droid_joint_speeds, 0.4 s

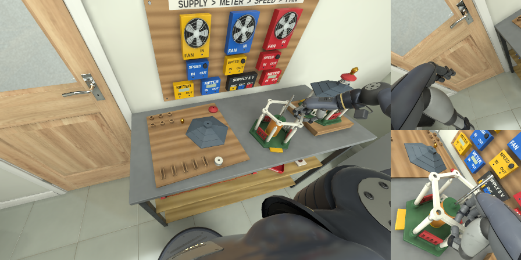R joints 88 108 -101 78 137 -60 -77, 343 -637 144, 11 6 -99, 85 51 13, 1, tips 18 35 107, 19 56 108, 6 45 62, -10 43 55, -22 42 51. L joints 90 87 -64 131 81 -83 44, 421 340 312, 0 0 -100, -100 0 0, 96, tips 15 12 123, 21 -106 124, 4 -106 125, -13 -107 122, -28 -104 102. Torso joints 711. Base. Camera 121 -32 599, 59 -27 -76, -41 -91 0

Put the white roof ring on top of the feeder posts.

[0.01, 0.00, -0.06, 0.02, 0.03, 0.08, -0.04, 1.00, 0.000, 0.000, 0.000, 0.000, 0.000, 0.000, 0.000, 0.000, 0.000, 0.000, 0.000, 0.000, 0.000, 0.000, 0.000, 0.00, 0.00, 0.00, 0.00, 0.00, 0.00, 0.00, 0.00, 0.000, 0.000, 0.000, 0.000, 0.000, 0.000, 0.000, 0.000, 0.000, 0.000, 0.000, 0.000, 0.000, 0.000, 0.000, 0.000, 0.000, 0.000, 0.000]
